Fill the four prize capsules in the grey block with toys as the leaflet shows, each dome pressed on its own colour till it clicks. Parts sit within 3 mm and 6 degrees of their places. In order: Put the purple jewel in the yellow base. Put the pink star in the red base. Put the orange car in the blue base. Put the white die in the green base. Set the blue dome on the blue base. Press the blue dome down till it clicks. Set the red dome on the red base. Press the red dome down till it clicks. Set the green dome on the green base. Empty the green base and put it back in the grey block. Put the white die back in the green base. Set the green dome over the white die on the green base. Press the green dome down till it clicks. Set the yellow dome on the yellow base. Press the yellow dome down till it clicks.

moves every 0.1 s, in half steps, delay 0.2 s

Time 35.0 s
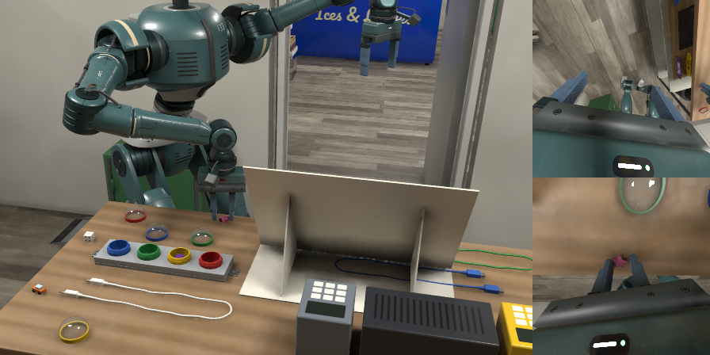C526 R477677552500600500400500498030e406603538 L578602621500600499427499431110e560560693

R500500500500500500497
hold
R500500500500500500497
hold
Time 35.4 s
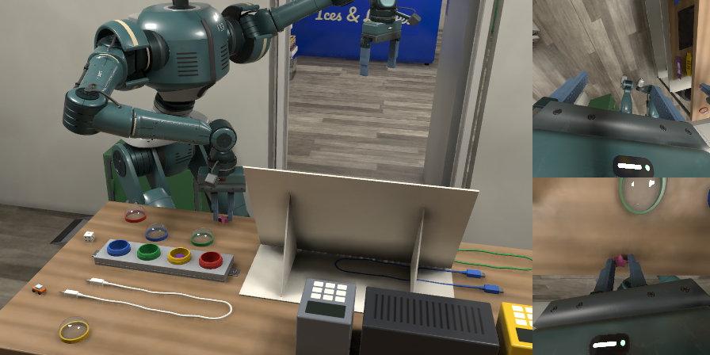C526 R477677552500600500400500498024e406603538 L578602621500600499427499431110e560560693

hold
R500500500500500500496
R500500500500500500509
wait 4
R499478496
R500456486
R498442453500498500500
R494442415500496500500
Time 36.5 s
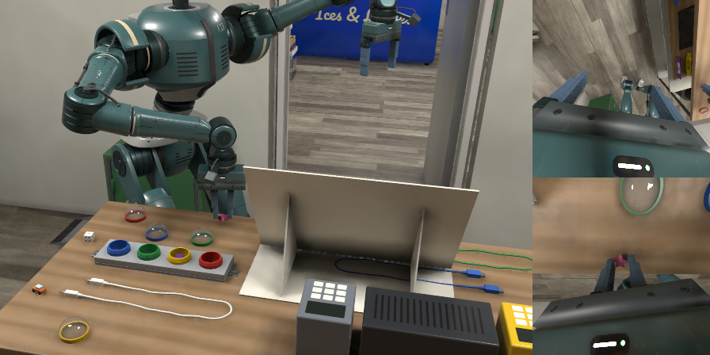C526 R477674552500600500400500498024e405603538 L578602621500600499427499431110e560560694

R490460387500496500500
R489480371500494500500
R488496366500494500500
R490502370500494500500
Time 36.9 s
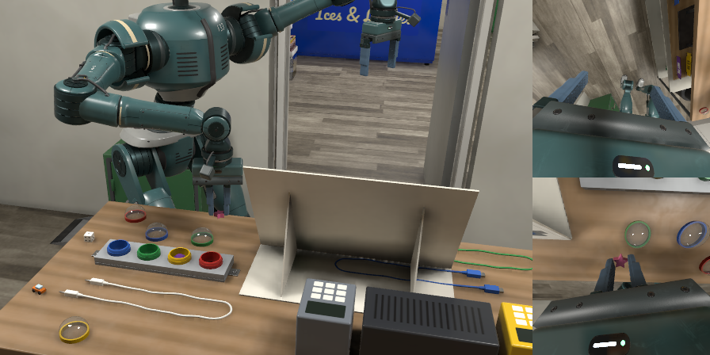C526 R476664533500600500400500495024e402598537 L578602622500600499427499431110e560560693

R491506388
R492510409
R494516437
R497518463
